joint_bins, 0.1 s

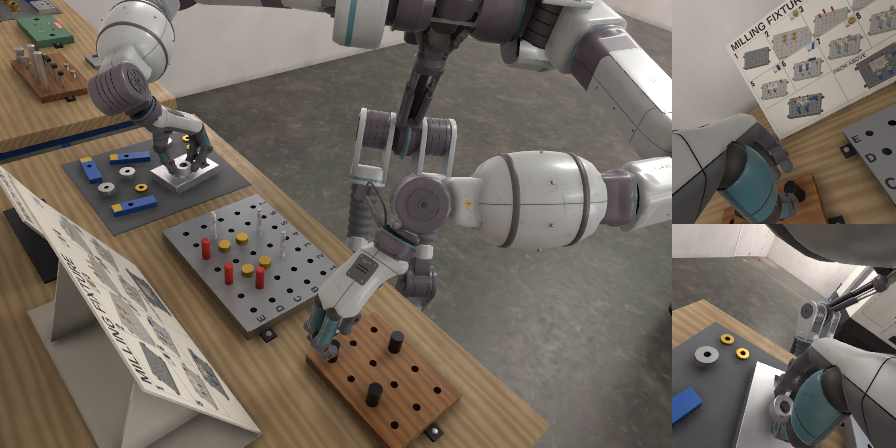R joints -46 58 55 124 103 -104 -123, 196 -542 43, -1 1 -100, -65 76 2, 24, tips 21 35 153, 34 80 155, 8 80 154. L joints 104 21 -97 107 45 -59 60, 657 -174 77, 3 -2 -100, -78 62 -4, 29, tips 22 -33 153, 34 -83 154, 9 -83 155. Torso joints 482. Camera 1188 -231 755, -76 4 -64, -4 99 12

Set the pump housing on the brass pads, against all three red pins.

128 127 131 129 129 127 130 20 128 128 128 128 128 128 128 128 128 128 128 128 128 128 128 128 62 128 128 128 128 128 128 128 128 128 128
